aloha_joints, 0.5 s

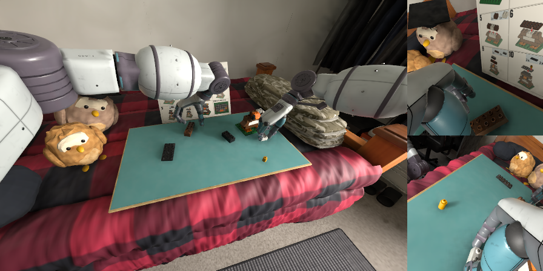R joints -44 112 70 95 130 -70 -82, 677 -372 48, 0 0 -100, -13 99 0, 13, tips 21 35 153, 23 82 154, 9 54 80. L joints 135 11 -105 85 76 -107 140, 804 -34 83, 1 0 -100, -36 -93 0, 80, tips 21 -1 155, 28 -119 157, 7 -84 145. Torso joints 271. Camera 263 -13 480, 73 -12 -68, -16 -99 0
[2.358, 0.186, -1.832, 1.481, 1.329, -1.859, 2.452, 0.67, 0.021, -0.001, 0.155, 0.028, -0.119, 0.157, 0.007, -0.084, 0.145, -0.762, 1.952, 1.218, 1.664, 2.267, -1.217, -1.423, 0.11, 0.021, 0.035, 0.153, 0.023, 0.082, 0.154, 0.009, 0.054, 0.080, 0.271]

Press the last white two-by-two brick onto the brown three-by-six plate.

[2.358, 0.186, -1.832, 1.482, 1.329, -1.859, 2.452, 1.00, 0.022, 0.014, 0.152, 0.034, -0.130, 0.154, 0.009, -0.130, 0.155, -0.761, 1.952, 1.218, 1.664, 2.267, -1.217, -1.423, 0.00, 0.022, 0.045, 0.151, 0.024, 0.072, 0.152, 0.009, 0.055, 0.079, 0.271]
